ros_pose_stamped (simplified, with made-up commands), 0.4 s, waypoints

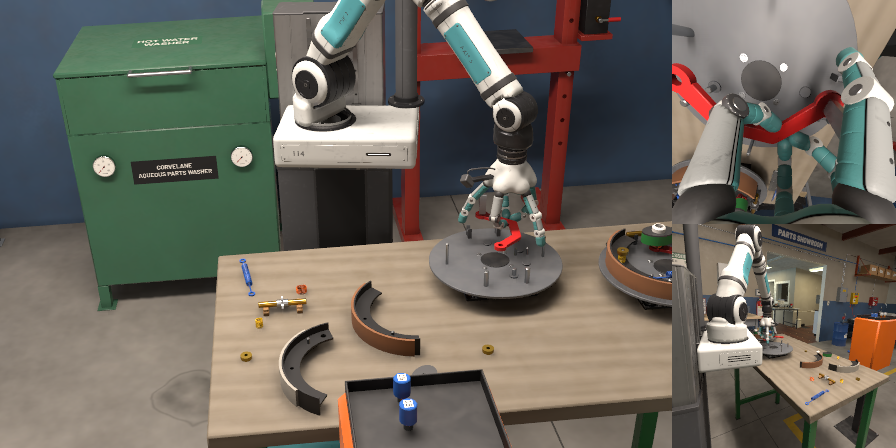R 331 415 110, 0 -1 -100, -87 50 0, 15, tips 0 -18 132, 89 -29 145, 7 12 132, -8 12 132, -89 -29 145. Base. Camera 1966 267 1006, -87 -11 -48, -11 99 -4
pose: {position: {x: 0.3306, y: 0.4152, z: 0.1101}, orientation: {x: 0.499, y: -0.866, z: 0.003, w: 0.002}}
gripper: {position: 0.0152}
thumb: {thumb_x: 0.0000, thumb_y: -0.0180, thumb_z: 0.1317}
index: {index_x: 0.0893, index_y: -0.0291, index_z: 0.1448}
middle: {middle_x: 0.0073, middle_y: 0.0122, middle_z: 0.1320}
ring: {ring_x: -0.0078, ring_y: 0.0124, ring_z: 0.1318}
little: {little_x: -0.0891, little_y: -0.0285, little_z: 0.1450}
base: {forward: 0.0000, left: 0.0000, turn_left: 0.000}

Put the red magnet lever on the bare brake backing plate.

pose: {position: {x: 0.3326, y: 0.4326, z: 0.0804}, orientation: {x: 0.546, y: -0.838, z: -0.003, w: 0.000}}
gripper: {position: 0.0006}
thumb: {thumb_x: 0.0000, thumb_y: -0.0084, thumb_z: 0.1248}
index: {index_x: 0.0895, index_y: -0.0291, index_z: 0.1447}
middle: {middle_x: 0.0073, middle_y: 0.0012, middle_z: 0.1250}
ring: {ring_x: -0.0078, ring_y: 0.0044, ring_z: 0.1268}
